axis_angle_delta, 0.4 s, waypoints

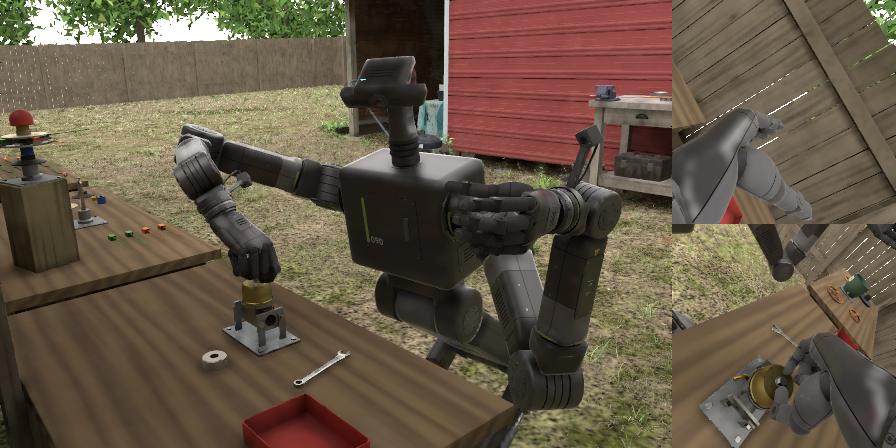R 446 -41 970, 0 -1 -100, -19 98 -1, 8, tips 17 30 106, 18 63 108, 7 44 74, -10 41 66, -22 39 60. L 449 397 1195, 65 -75 16, -76 -65 1, 96, tips 15 12 123, 21 -106 124, 4 -106 125, -13 -107 122, -28 -104 102. Base. Camera 1068 800 1378, -68 -68 -28, -70 71 -4

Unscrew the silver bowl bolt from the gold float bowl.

right position: -0.1 -0.1 0.0; rotation: 0.01 -0.01 -1.00 46.3; gripper: 0.8; thumb: 0.0 0.0 0.0; index: 0.0 0.0 0.0; middle: 0.0 0.0 0.0; ring: 0.0 0.0 0.0; little: 0.0 0.0 0.0
left position: 0.0 0.0 0.0; rotation: 0.91 -0.10 0.41 0.1
base: 0.0 0.0 0.0
